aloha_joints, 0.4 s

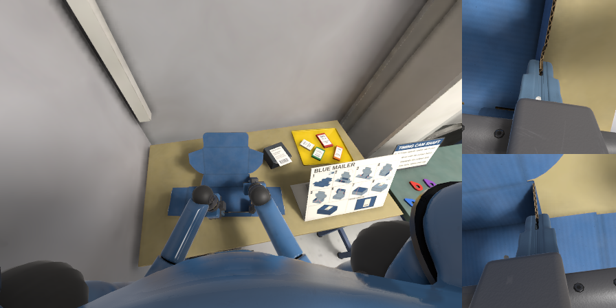R joints -17 -16 108 -14 -58 25, 459 -144 949, 61 -2 -80, -6 -100 -2, 2. L joints -30 -9 107 13 -92 -65, 336 14 934, -2 -24 -97, -100 10 0, 3. Torso joints 845. Base. Head -6 56. Camera 101 -7 1759, 56 -6 -83, -10 -99 0
[-0.516, -0.157, 1.862, 0.222, -1.603, -1.136, 0.03, -0.303, -0.276, 1.891, -0.242, -1.007, 0.438, 0.02, 0.845, 0.000, 0.000, 0.000, -0.105, 0.977]

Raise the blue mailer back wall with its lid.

[-0.515, -0.156, 1.860, 0.223, -1.602, -1.137, 0.00, -0.469, -0.434, 1.785, -0.837, -0.591, 1.049, 0.00, 0.845, 0.000, 0.000, 0.000, -0.103, 0.977]
